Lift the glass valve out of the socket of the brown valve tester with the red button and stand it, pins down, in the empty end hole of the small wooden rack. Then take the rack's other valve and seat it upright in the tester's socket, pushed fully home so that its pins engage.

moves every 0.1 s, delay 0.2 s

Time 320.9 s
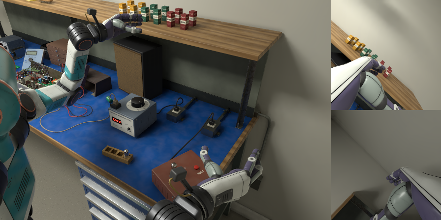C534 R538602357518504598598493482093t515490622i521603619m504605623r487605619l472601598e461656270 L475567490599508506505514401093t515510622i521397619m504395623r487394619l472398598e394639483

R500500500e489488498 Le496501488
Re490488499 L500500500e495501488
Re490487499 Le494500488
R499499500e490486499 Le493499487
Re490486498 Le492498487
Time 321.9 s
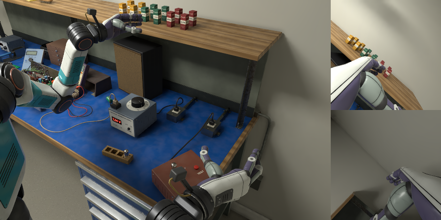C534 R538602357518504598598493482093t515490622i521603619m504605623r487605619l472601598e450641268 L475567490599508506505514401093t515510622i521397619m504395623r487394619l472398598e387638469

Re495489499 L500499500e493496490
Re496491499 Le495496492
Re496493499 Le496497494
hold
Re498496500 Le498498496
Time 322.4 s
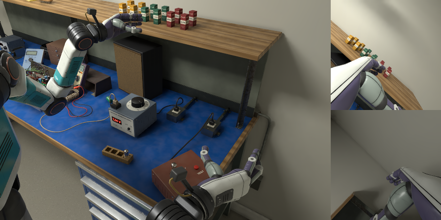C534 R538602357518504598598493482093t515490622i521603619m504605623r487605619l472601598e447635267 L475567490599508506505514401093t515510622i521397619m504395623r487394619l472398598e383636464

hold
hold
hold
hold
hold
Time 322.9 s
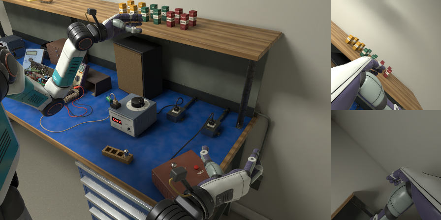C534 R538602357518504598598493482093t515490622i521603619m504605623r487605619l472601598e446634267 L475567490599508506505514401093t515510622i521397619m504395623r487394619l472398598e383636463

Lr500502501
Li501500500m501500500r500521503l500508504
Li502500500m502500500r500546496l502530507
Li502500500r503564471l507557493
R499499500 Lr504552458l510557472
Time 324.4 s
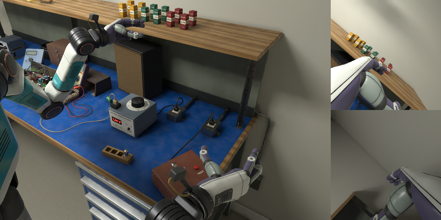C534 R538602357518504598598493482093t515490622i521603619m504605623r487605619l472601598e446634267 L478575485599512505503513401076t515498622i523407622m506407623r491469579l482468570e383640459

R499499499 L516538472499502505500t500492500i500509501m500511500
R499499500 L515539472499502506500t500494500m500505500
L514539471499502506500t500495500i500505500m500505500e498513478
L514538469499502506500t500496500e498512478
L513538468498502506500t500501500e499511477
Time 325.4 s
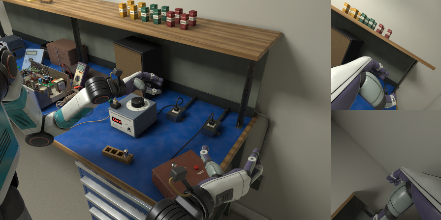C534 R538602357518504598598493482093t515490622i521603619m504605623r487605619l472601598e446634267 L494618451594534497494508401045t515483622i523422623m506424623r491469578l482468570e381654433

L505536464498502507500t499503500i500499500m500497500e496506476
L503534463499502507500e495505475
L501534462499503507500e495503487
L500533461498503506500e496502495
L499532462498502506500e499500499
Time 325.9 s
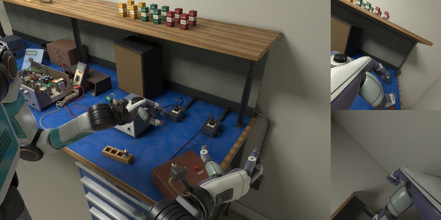C534 R538602357518504598598493482093t515490622i521603619m504605623r487605619l472601598e446634267 L497638431589545492489505401044t515482621i523423623m506423623r491469579l482468570e379657421

L497531462499502507500e500500497
L496527465499502506500e501500498
L496522471499502505500e503500502
L497514481e503500502
L498508489499501502500e501501499
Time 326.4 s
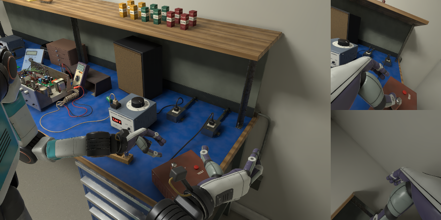C534 R538602357518504598598493482093t515490622i521603619m504605623r487605619l472601598e446634267 L495655411583554488485501401045t515483621i523423623m506423623r491469579l482468570e379657420

L499503494
L499501498
hold
hold
L503502500t500498500i500502500m500501500
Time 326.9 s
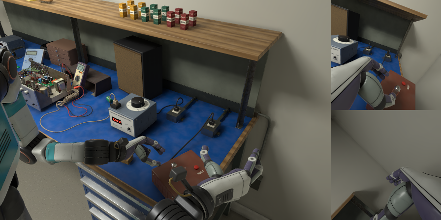C534 R538602357518504598598493482093t515490622i521603619m504605623r487605619l472601598e446634267 L495657408582556487485500401045t515483621i523423623m506423623r491469579l482468570e379657419

L507506499t500495500i500505500m500504500
L513511499
L518515499m500504501e517499506
L519516498t500497500i500503500m500502500e521498512
L518514499t502483496i499510499m500508498r500501496l501501498e518498507
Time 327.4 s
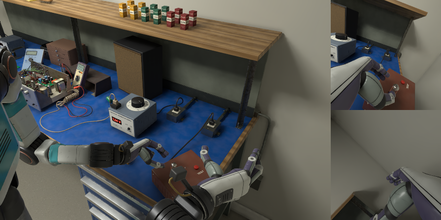C534 R538602357518504598598493482093t515490622i521603619m504605623r487605619l472601598e446634267 L500662408582556487485500401036t515478621i523428623m506427623r491469579l482468570e384657420

L513510498t500499501i501500500m500501500r500500499l500500501e512499500
L508506498t500503501i501497500
L504503499t499508502
Lt500503500i500498500
Lt500501500
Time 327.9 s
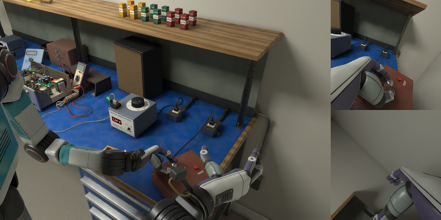C534 R538602357518504598598493482093t515490622i521603619m504605623r487605619l472601598e446634267 L507667407582556487484500401032t515476622i524429623m506429623r491468578l481468570e390657421

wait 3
Lt500496500i500503500m500504500
Lt500495500i500505500m500505500
Lt500495500m500505500
Lt500496500i500505500m500505500
Lt500496500i500505500m500505500
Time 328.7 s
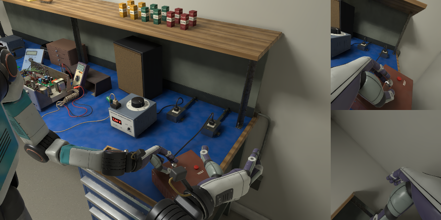C534 R538602357518504598598493482093t515490622i521603619m504605623r487605619l472601598e446634267 L507667407582556487484500401024t515472622i524432623m506433623r491468578l481468570e390657421

Lt500496500i500505500m500505500
Lt500499500i500505499m500505500
Lt500501500i500505499m500501500
Lt500498499i499500500m500502499
Lt501485495i499504499m500507497r500501498l501500499
Lt503474490i498510497m500513494r501501496l502501496
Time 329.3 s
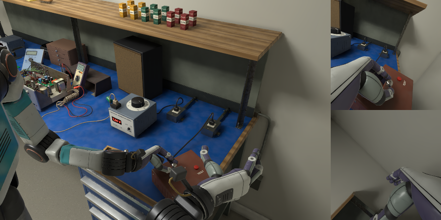C534 R538602357518504598598493482093t515490622i521603619m504605623r487605619l472601598e446634267 L507667407582556487484500401017t515470622i524438623m506438623r491468578l481468570e390657421

Lt504469486i498516495m499516492
Lm499517492r500501496l502501496
Lr500501496l502501496
Lr500501496
Lr500501496l501501496
Lr500501496l501500497
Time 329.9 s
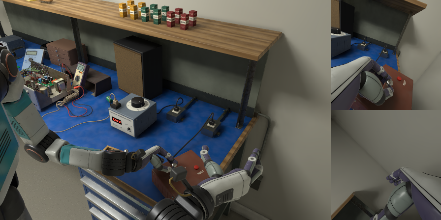C534 R538602357518504598598493482093t515490622i521603619m504605623r487605619l472601598e446634267 L506667407582556487484500401013t515468622i524440622m508439623r492470573l484469564e390657421

L500497500
R500500500 L500493500r500501496l500500498
R500500500 L500488500
L499482501r500501496l500500498
L497481502501502501500
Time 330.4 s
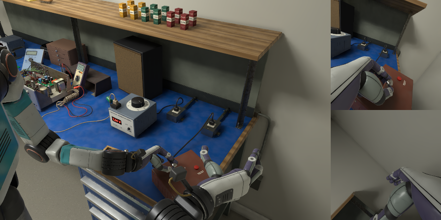C534 R538602357518504598598493482093t515490622i521603619m504605623r487605619l472601598e446634267 L507666407582556487484500401013t515468622i524440622m508439623r492471569l484470559e391657420

L496478505501505502500e502497514
L487481511502508503500i497514496r500500497l500499499e492495526
L474491521503509504500e476491537
L464500529502510504500e462485546
L461504533502510503500e455478551
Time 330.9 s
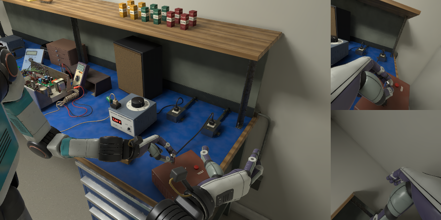C534 R538602357518504598598493482093t515490622i521603619m504605623r487605619l472601598e446634267 L502656411579559482476502403013t515468622i524440622m508439623r492472565l483470557e386654431

L460506534503510503500e453469552
L460507533503510504500t505470485r500499498e453460551
L460509533502511504500e455451549
L460510533503511504500e459443547
L460511533503511505500
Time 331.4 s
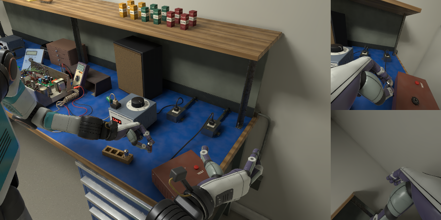C534 R538602357518504598598493482093t515490622i521603619m504605623r487605619l472601598e446634267 L480659428570565470458504409013t516468622i524440622m508440623r492472564l483469556e360635459

L461512533503511505500
L462514532503512505500
L462516531503513505500
L465517529504513505500
L470517526504512505500
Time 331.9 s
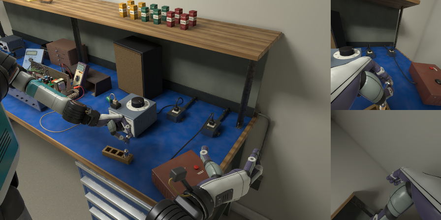C534 R538602357518504598598493482093t515490622i521603619m504605623r487605619l472601598e446634267 L456667447553574458436503423013t516468622i524440622m508440623r493471564l483469556e344602475

L477514519502509504500
L485509512501506503500e491494496
L492505507501503501500e492502494
L496502503501501500500e496502497
R500500500 Le499500500
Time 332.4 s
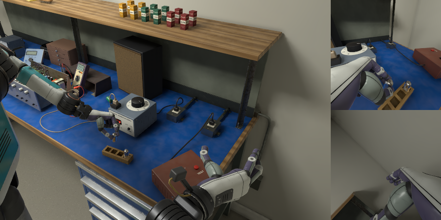C534 R538602357518504598598493482093t515490622i521603619m504605623r487605619l472601598e446634267 L445674456542578454425502434013t516468622i524440622m508440623r493471564l483469556e338594474

hold
hold
L498500498
L495501495
L491504491499500500500
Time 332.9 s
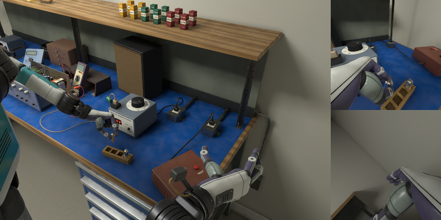C534 R538602357518504598598493482093t515490622i521603619m504605623r487605619l472601598e446634267 L444674456542578454424502434013t516468622i524440622m508440623r493471564l483469556e337594474

L489506489
L490508490499500500500
L492511492
L496512496499500500500
L499511499
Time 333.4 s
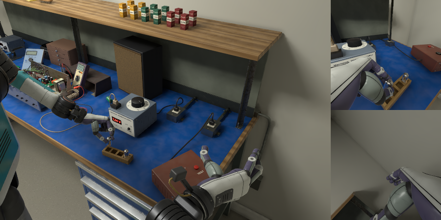C534 R538602357518504598598493482093t515490622i521603619m504605623r487605619l472601598e446634267 L440677451542578453425501434013t516468622i524440622m508440623r493471564l483469556e333598469

L500508500
L500505500i498512496m497516492r499500499
L500503498
L501501497499499500500
L500500500494500496500m500514493
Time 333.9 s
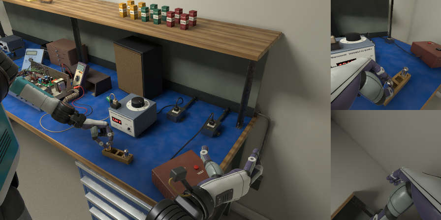C534 R538602357518504598598493482093t515490622i521603619m504605623r487605619l472601598e446634267 L439682450542577452425501434013t516468622i524440622m505440623r492471564l483469556e333602468

L498501502489500492500
L497502504487500490500
L496503505487500490500
L497504504492500494500
L498504502
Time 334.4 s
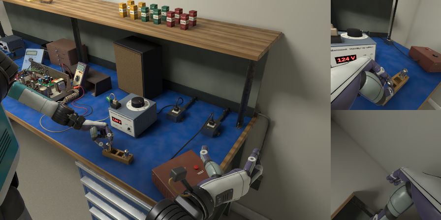C534 R538602357518504598598493482093t515490622i521603619m504605623r487605619l472601598e446634267 L439682451551561440425499434013t517468622i524440622m506441622r492471564l483469556e329608460

L499505501
L499504500t502469485
L500502500
hold
hold
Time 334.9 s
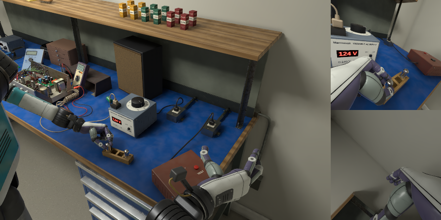C534 R538602357518504598598493482093t515490622i521603619m504605623r487605619l472601598e446634267 L438684451552559438425498434013t516468622i524440622m506440622r492471564l483469556e329611459

Lt502476490i498509497m499510495
Lt500492497i499503499m500504498r500500499
Lt500501500i500499500m500499500r500500501
Lr499500500
Li500499500m500499500r500500499
Lt500500499m500499500r500500499
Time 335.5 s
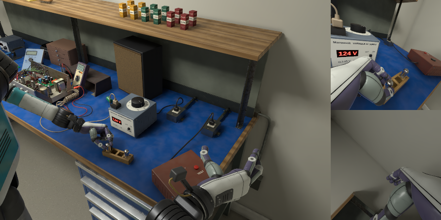C534 R538602357518504598598493482093t515490622i521603619m504605623r487605619l472601598e446634267 L438684451552559438425498434016t516470622i524439623m506439623r492472564l483469556e329610459

Lt500502500i500497501m500497500
Lt499505500i500492501m500493500r500500503l500501503
Lt499508500i500490500m500490500r500501505l500500505
Lt499507500i500491500m500491500r499499509l500499509
Lr499499506l500499506
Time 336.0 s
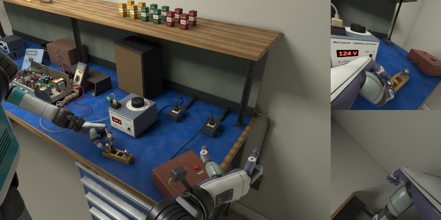C534 R538602357518504598598493482093t515490622i521603619m504605623r487605619l472601598e446634267 L438685451552559438425498434025t516474622i524433623m506434623r492472566l483470558e329610459

Lr500499504l500500506
Lr500499503l500500505
Lr500499503
L499499500
L498496502500501500500t500499500r500499502l500499502
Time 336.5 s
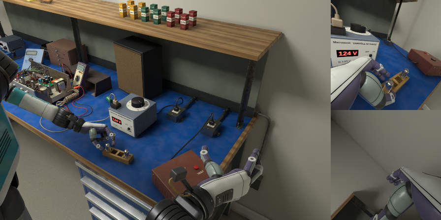C534 R538602357518504598598493482093t515490622i521603619m504605623r487605619l472601598e446634267 L438685451552559438425498434038t515480622i524426623m506426623r492470575l482469567e329611459

L496493505500502500500l500499502
L493488509499503499500r500499501
L492484511499505499500
L500485507500507499500l500499501
L513488502500509499500
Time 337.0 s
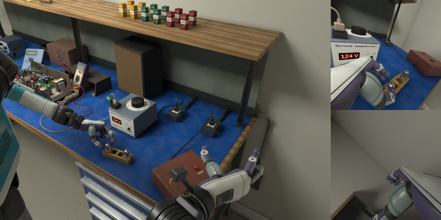C534 R538602357518504598598493482093t515490622i521603619m504605623r487605619l472601598e446634267 L436681454551558436422498437038t515479622i524426623m506426623r492469578l482468570e328604462

R501500500 L526492498500509500500
R502500500 L534496494500509500500
L534497492500508499500
L529497492500505499500
L520498495500503500500
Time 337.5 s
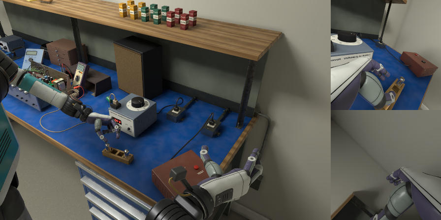C534 R538602357518504598598493482093t515490622i521603619m504605623r487605619l472601598e446634267 L447676453540558429413499451037t515479622i524426623m506426623r492469578l482468570e343602475

R499500500 L511498497
L504499499
hold
hold
hold
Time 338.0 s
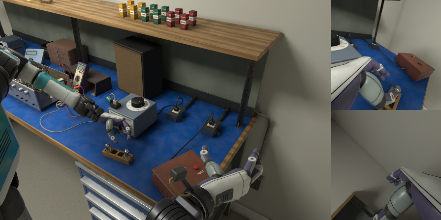C534 R538602357518504598598493482093t515490622i521603619m504605623r487605619l472601598e446634267 L455675451537557427411500454037t515479622i524426623m506426623r492469578l482468570e349602478

L501502497t500499500i499502500
L503506493t500492498i499506499m500503499r500500498l501500499
L505510488t500499500i500502500m500501500r500500499l500500501
L507514484t500495500i500503500m500502500l501500500
L507514484t501489497i499506499m500506499r500501496l501501498
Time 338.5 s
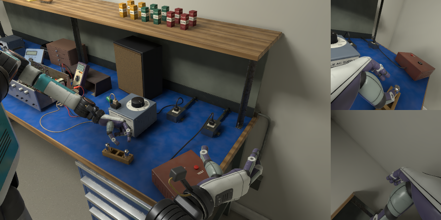C534 R538602357518504598598493482093t515490622i521603619m504605623r487605619l472601598e446634267 L456678449537557427411500454030t515474621i523430623m506428622r492469578l482468570e350606477

L507512485t500499500i500501500m500501500r499500500l500500501
L505509488t499505501i500497500m500499501r500500501
L504506492t499508502
L502503496
L500501499
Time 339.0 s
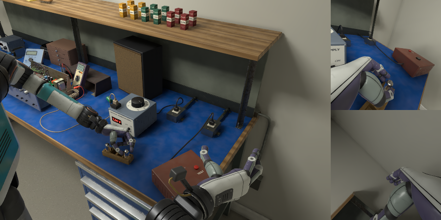C534 R538602357518504598598493482093t515490622i521603619m504605623r487605619l472601598e446634267 L460684441537557427411500454032t515475622i523429623m506429623r492469578l482468571e353613474

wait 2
Lt500498500i500501500m500503500
Lt500494500i500504500m500506500
L499499501
Lt500495500i500504500m500506500
Lt500496500i500504500m500506500
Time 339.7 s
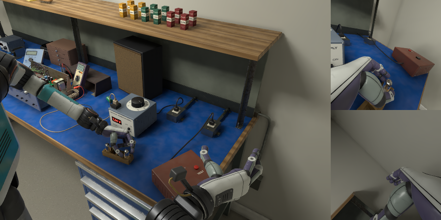C534 R538602357518504598598493482093t515490622i521603619m504605623r487605619l472601598e446634267 L460684441537557427411500454026t515473622i523431623m506433623r492469579l482468571e353613474

Lt500496500i500504500m500506500
Lt500501500i500504500m500501500
Li500505500
R501500501
Li500504499
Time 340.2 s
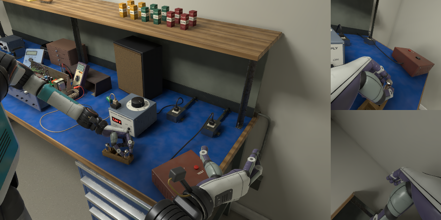C534 R537602356518504598598493482093t515490622i521603619m504605623r487605619l472601598e446634267 L460684441537557427411500454018t515470622i523437623m506437624r492469579l482468571e353613474

L499500500t500498499i500501500m500502499
Lt501490497i500503499m500506498r500500498l501500499
Lt502483494i499506498m500509496r500501496l502501496
L500500499500501500500t502479493i498510498m500511496
Lr500501496l502501496
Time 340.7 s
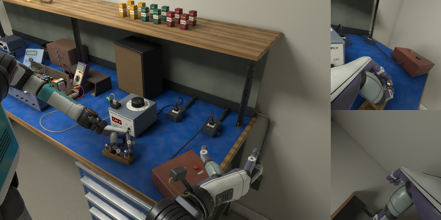C534 R538602357518504598598493482093t515490622i521603619m504605623r487605619l472601598e446634267 L460684442537557427411500454015t515470622i524440622m506439623r492469578l482468570e353613474

L500499500t502482494m499510496r500501496l502501496
Lt502482493r500501496l501501496
Lt502481493r500501496l501501496
Lr500501496l501500497
Lr500501496l501500497
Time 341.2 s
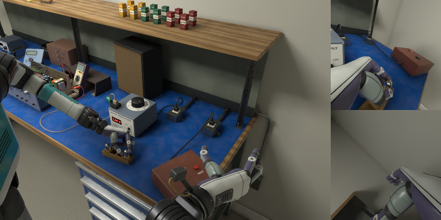C534 R538602357518504598598493482093t515490622i521603619m504605623r487605619l472601598e446634267 L460684441537557427411500455014t515469622i523441622m506440623r492471571l484470562e354613475

L500495500r500501496
L500489500r500501496l500500498
L499484500500499500500
L500480499500498500500r500500496l500499499
L501474497501493503500
L505471496501488505500
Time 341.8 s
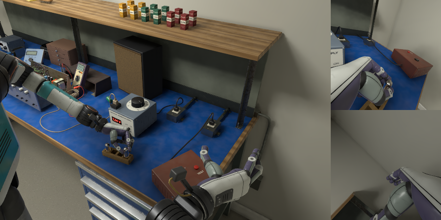C534 R538602357518504598598493482093t515490622i521603619m504605623r487605619l472601598e446634267 L460679442538558427411500454014t515469622i523441622m506440623r492472567l484470558e352608476

L513476491501486506500
L520482486501486506500e516501506
L524487484501485506500e522512503
L525491484501484506500
L525493482501484507500i499508498r499499498
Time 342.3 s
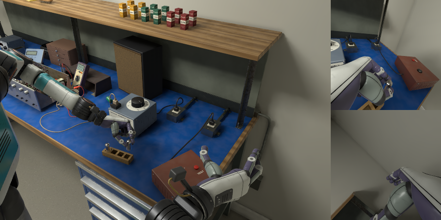C534 R538602357518504598598493482093t515490622i521603619m504605623r487605619l472601598e446634267 L467667437547563438425493435014t515469622i523441622m506440623r492472565l483469557e357606479

L527494480501484507500
L529494479501484507500
L530494477501484507500
L532495476501484507500
L534495474501485507500e556540456
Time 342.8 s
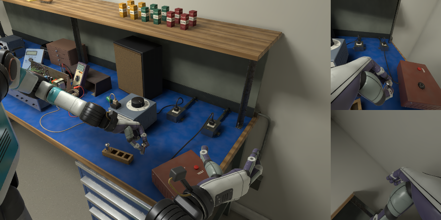C534 R538602357518504598598493482093t515490622i521603619m504605623r487605619l472601598e446634267 L482664428555570455450485415014t515469622i523441622m506440623r492471565l483469557e374632466

L535495473501485507500e561530453
L536496473502484507500e561522451
L533496474502486506500
L527496477501489505500
L519498484500492503500
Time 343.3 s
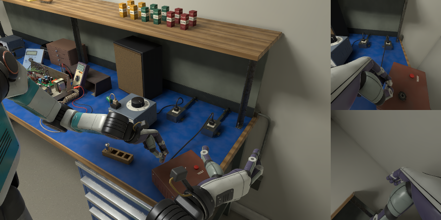C534 R538602357518504598598493482093t515490622i521603619m504605623r487605619l472601598e446634267 L503661413556579475481483403014t515469622i523441622m506440623r492471565l483469557e406647441

L512499490500495502500
L505499495
L501499499
hold
hold
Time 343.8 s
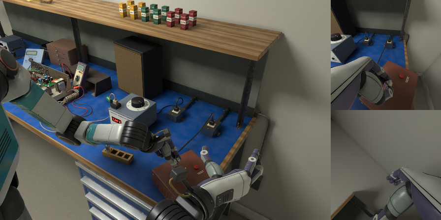C534 R538602357518504598598493482093t515490622i521603619m504605623r487605619l472601598e446634267 L510661408555581480490482402014t515469622i523441622m506440623r492471565l483469557e415648432

L499505502
L499510502
L499511502
L500508501
L500506500
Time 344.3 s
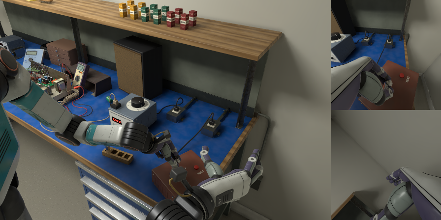C534 R538602357518504598598493482093t515490622i521603619m504605623r487605619l472601598e446634267 L510664408555581480490482402014t515469622i523441622m506440623r492471565l483469557e414648432

L500504499
L500502500
L501501501
L501501501502499497500e499499504
L499500500503499493500
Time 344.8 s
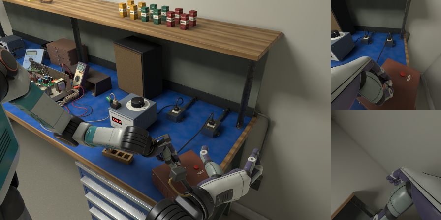C534 R538602357518504598598493482093t515490622i521603619m504605623r487605619l472601598e446634267 L510666409555581480490482402014t515469622i523441622m506440623r492471565l483469557e413649432

L496500499505500488500
L493501498507500484500
L492502497507499483500
L492502497506500484500
L494502498504500490500
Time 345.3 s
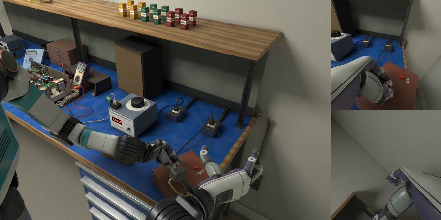C534 R538602357518504598598493482093t515490622i521603619m504605623r487605619l472601598e446634267 L508667408572568488488495401014t516469622i523441622m506440623r492471565l483469557e405651434

hold
L499501499t500481493r500500498
hold
hold
hold
